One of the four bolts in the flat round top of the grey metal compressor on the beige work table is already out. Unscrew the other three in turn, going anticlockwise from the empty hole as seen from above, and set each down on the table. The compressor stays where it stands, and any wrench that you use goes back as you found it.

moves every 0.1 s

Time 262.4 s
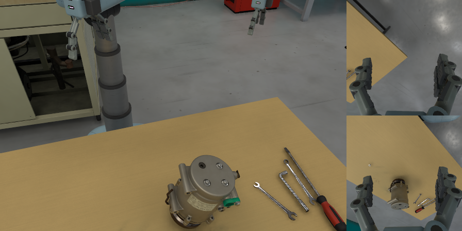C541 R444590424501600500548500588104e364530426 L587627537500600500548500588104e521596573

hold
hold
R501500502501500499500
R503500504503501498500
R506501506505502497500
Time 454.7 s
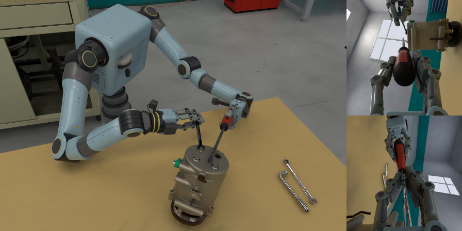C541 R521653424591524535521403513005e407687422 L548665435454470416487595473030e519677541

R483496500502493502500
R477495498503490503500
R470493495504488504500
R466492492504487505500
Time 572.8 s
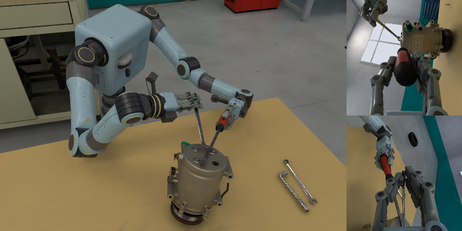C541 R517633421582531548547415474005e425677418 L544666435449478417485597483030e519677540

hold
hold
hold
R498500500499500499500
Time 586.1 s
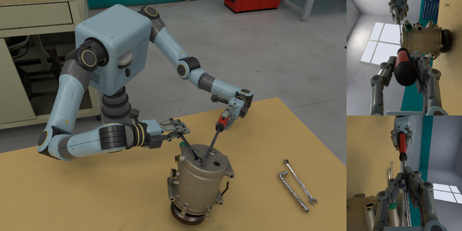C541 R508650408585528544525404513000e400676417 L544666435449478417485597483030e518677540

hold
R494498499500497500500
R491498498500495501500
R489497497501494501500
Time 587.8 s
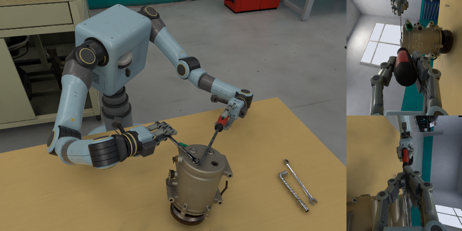C541 R497647404570530564526405516000e409673415 L544665435448478417485597483030e518677540

R498499500500501500500
R500499501 L503500501502499499500
R502500502500502500500
R503500503500502500500 L502499500503500499500
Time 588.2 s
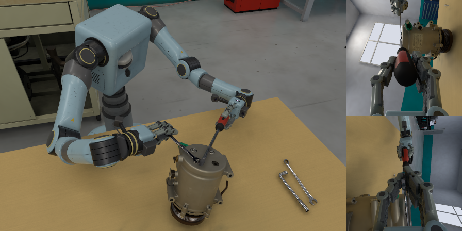C541 R498647405572530563526405516000e409674415 L545666435449478417486598483030e519677540

R503501503499502500500
R503501503499502499500 L500498499
R502501503 L500499499
R502501503500502500500 L500499499
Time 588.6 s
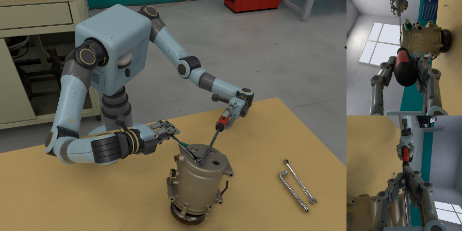C541 R499648406573530561526405516000e407674416 L545665435448479417486598485030e519676540

R502500502 L500499498
L499499497
L499499497
L499499498
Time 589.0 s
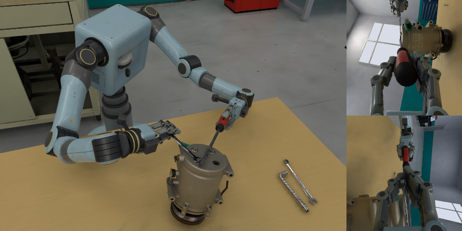C541 R500648406574530560526405516000e407674416 L544665434448479417486598485030e519675540

R500500501 L499499499
hold
hold
hold
R497498499501499500500 L500500500
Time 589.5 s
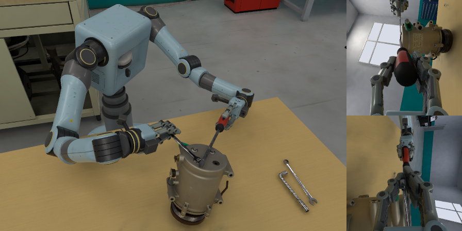C541 R500648406574530560526405516000e407675416 L544665434448479417486598485030e519675540

R495496498501497500500 L501500501
R493496497501496501500 L501500502
R493496496501496501500
R491496495501497501500 L501500502
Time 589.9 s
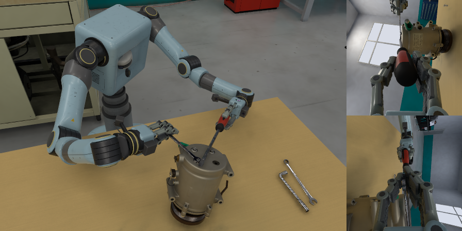C541 R498648405571530564526405516000e409674415 L544665434448480417486598485030e519675540

R489495493500497501500 L501500502501500499500
R487494491
R488494490 L502501503
R488495491500499501500 L502501503
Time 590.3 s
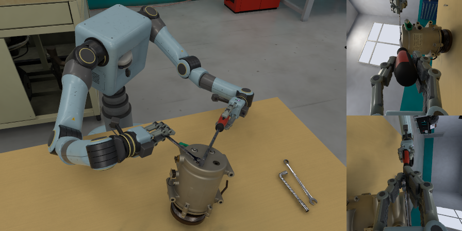C541 R495646403569531566527405516000e410672415 L544665435448480417486598485030e519676540

R488495491
R490495492499499500500
R492496494
hold
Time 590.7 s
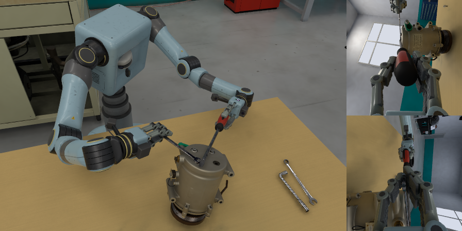C541 R493645401568531566527405517000e411671414 L544665435448480417486598485030e519676540

hold
hold
R493497494
R491496492
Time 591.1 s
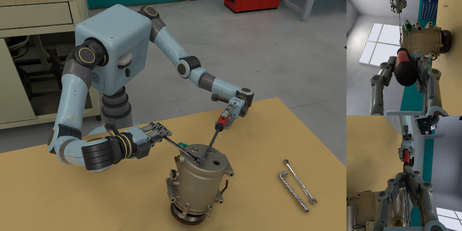C541 R493645401568531566527405517000e411671414 L544665435448480417486598485030e519676540

R489495489499501501500
R488495487
R488494486499502500500
R489495486
